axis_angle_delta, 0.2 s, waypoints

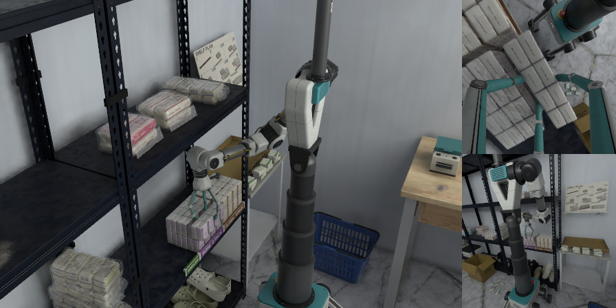R 388 129 805, -10 0 -100, -51 86 5, 65, tips 0 -36 198, 36 23 201, -32 18 199. Base. Camera -544 1661 2117, 41 -77 -49, -89 -46 0

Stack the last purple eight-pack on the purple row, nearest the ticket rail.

position: 0.7 -0.5 -1.0; rotation: 0.57 -0.82 -0.06 0.5; gripper: 5.0; thumb: 0.0 1.1 -0.2; index: -2.2 -1.7 -0.5; middle: 1.1 -0.1 -0.2
base: 0.0 0.0 0.0
